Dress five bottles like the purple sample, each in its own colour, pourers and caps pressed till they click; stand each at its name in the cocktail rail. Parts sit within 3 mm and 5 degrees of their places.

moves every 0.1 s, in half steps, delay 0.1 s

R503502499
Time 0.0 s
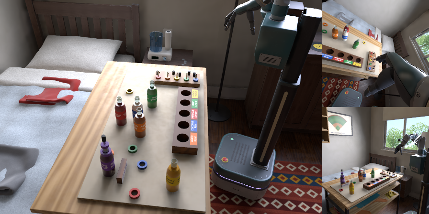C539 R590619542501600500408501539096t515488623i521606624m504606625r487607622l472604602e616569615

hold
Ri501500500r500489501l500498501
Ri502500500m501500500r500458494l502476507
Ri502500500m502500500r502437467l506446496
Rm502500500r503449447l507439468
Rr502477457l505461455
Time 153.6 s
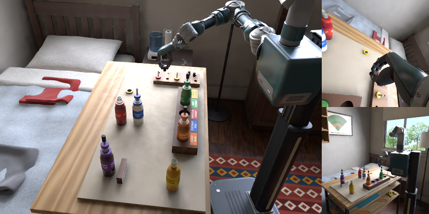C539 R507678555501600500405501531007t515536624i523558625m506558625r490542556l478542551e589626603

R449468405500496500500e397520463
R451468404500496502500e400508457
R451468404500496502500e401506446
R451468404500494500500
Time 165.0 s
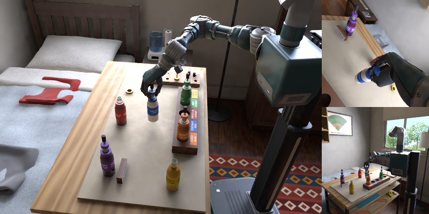C539 R499678498502600503407503464014t516533624i524562625m506563625r490542556l478542551e554634582

R544486485502462498500
R546488483502462498500
R544488483502462498500t501522492r500501500
R546488483502462498500
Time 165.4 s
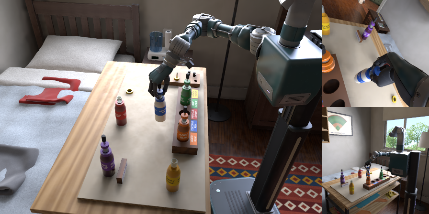C539 R507676495503600504420505440014t516533624i524562625m506563625r490542556l478542551e556633584

R544488485502460498500
R542488485500460498500
R536490486500462498500
R534492487502462498500
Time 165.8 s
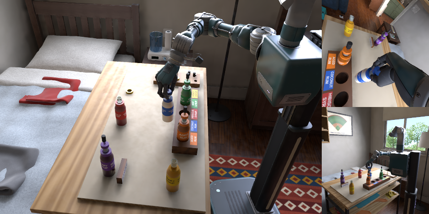C539 R516673492503600506440506420014t515533624i524562625m506563625r490543556l478542551e558632586

R530492487502462498500
R529492490502462498500e498488500
R527494490502462498500
R527494490502464498500
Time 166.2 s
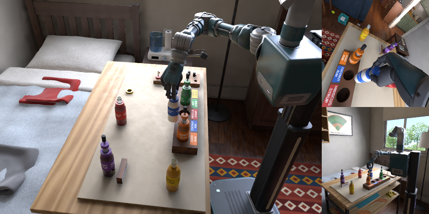C539 R522672490502600507464508407014t515533624i524562625m506563625r490543556l478542551e557631585

R531496489502470498500
R533496489500476500500
R536496486500482500500
R536498486500490500500
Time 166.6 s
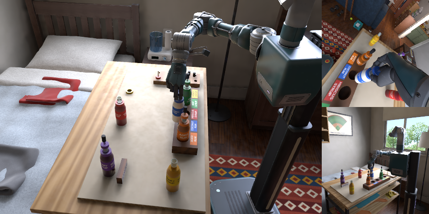C539 R527671488501600508484508402014t515533624i524562625m506563625r490543556l478542551e556631584

R531502489
R523506490
R515506494
hold
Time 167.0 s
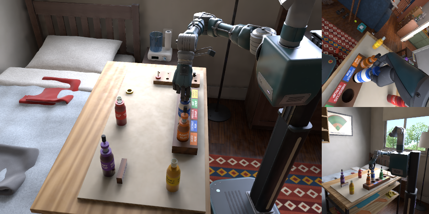C539 R533672487501600508487508401014t515533624i524562625m506563625r490543556l478542551e556632584

hold
hold
R504506497
R504514497
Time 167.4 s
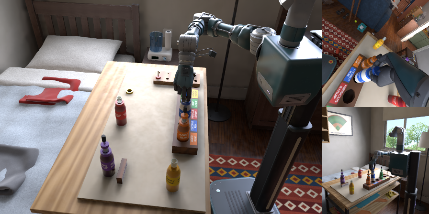C539 R533672487501600508487508401014t515533624i524562625m506563625r490543556l478542551e556632584

R504520497
R504522497t500522492m500490496
R504524497
R504524497
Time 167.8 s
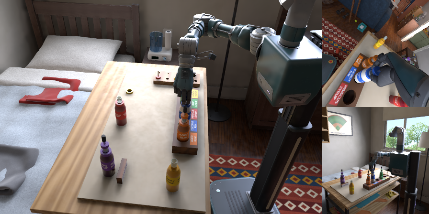C539 R534676486502600508487508401014t515533624i524562625m506563625r490543556l478542551e556634584

R504522497
R504520497
R502512498
hold
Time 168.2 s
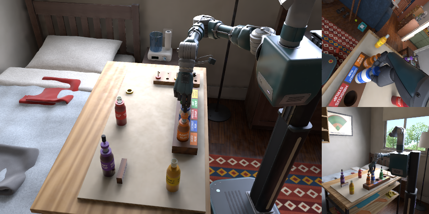C539 R534681486502600508486508401014t514533624i524562625m506563625r490543556l478542551e557636584

hold
hold
R503504504496500501500t502521492
R503510510492500501500
R504516514488500502500
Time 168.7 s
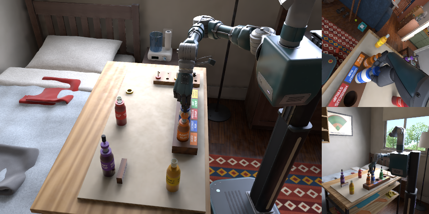C539 R533682487501600506486506401014t514533624i524562625m506563625r490543556l478542551e559636586

R505518509488500502500
R505518505
R502516500
R502510498
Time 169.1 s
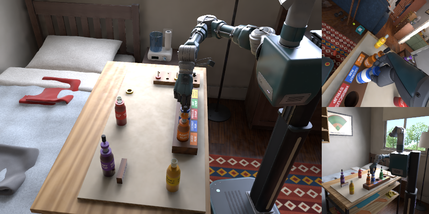C539 R534685489501600500486500401014t514533624i524562625m506563625r490543556l478542551e563637589

R501506496t502517494i498491497m500492497
Rt501506498i499497499m500497499
Rt500499500i500501500m500501500
Rt500499500i500501500m500502500
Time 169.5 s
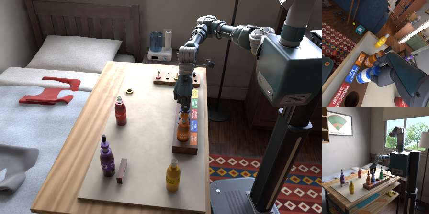C539 R534686489501600500486500401016t515532624i523562625m506563625r490543556l478542551e563637589

Rt500499500i500502500m500502500
Rt500499500i500503500m500503500
Rt500494500i500506500m500506500r500499501l500499501
Rt500492500i500506500r500500503l500500503
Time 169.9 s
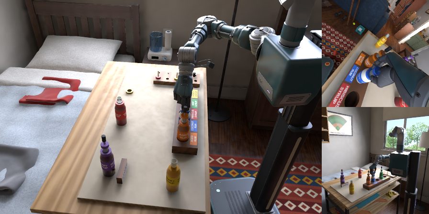C539 R534686489501600500486500401022t514529624i524565625m506566625r490543556l478542551e563638589

Rt501492500r500498506l500499504
Rt501497500r500499503l501497504
R504498499t501498500i500502500m500502500r500497504l501498504
R504490499t500498500i500504500m500504500r500498503l501499504
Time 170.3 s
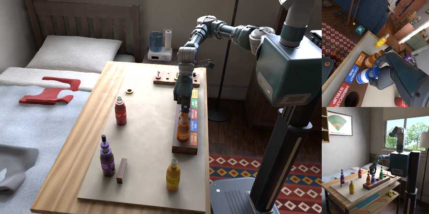C539 R534686488501600500486500401034t515521624i524570625m506571625r490541561l478539556e563637589

R502476498r500499503
R502452498r500500502
R502430498e496468503
R504420497r500501502l500500501e494464501
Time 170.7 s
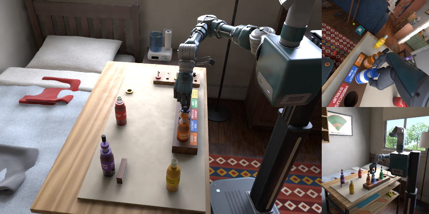C539 R534679489501600500486500401040t515520624i524574625m506574625r490540565l479539559e562634589

R502424500e496468503
R497444505500498500500
R488468514
R472494531
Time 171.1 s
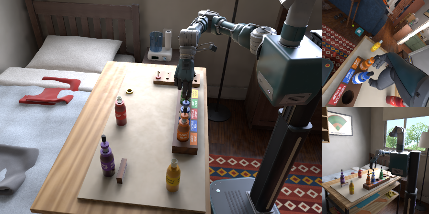C539 R533665489500600500487500401040t515520624i524574625m506574625r490540566l478539560e562630589

R458510545500502500500t500497500i500503500m500503500
R453520552500514500500t500494500i500505500m500505500
R453524552500526500500i500505500m500505500
R448530558500530500500
